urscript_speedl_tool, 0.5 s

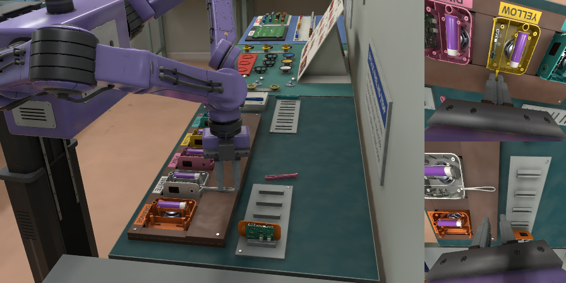R 1 531 871, 0 100 0, 100 0 -1, 23. L 10 558 1189, 0 100 0, 20 0 98, 4. Base. Camera 618, -3 44 90, 100 6 0

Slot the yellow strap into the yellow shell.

speedl(in_tool([-0.071, 0.062, 0.001, 0.01, 0.00, 1.56]), a=5) # right
rq_move(193) # right
speedl(in_tool([0.000, 0.000, 0.000, 0.00, 0.00, 0.00]), a=5) # left
rq_move(255) # left
set_base([0.000, 0.000, 0.000])
